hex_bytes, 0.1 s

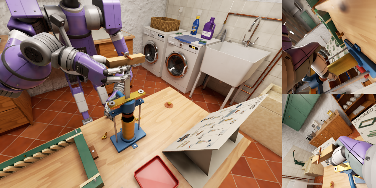R -38 184 348, 81 22 54, 49 24 -84, 0, tips 10 40 123, 24 51 125, 5 55 125, -10 43 55. L -73 456 405, 59 0 -81, 81 0 59, 74, tips 15 -2 124, 21 -91 125, 4 -92 125, -13 -92 122. Base. Camera 572, 3 63 78, 100 -5 0

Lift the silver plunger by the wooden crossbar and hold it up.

800800800800800800FFF80080080080080080080080080080080080080680289280080080039E800800800800800800800800800800800800800800800
